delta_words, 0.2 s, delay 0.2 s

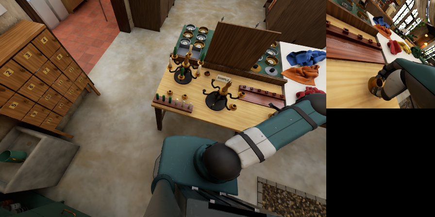R 791 841 346, 0 100 0, 89 0 45, 21, tips 15 28 124, 24 64 125, 6 64 125. Base. Camera 886, 0 90 43, 100 0 0

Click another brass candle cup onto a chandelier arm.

R left 55 up 45 away 44 ccw 6 tipleft 1 close 15t502518494i499490497m500492497 B500500500
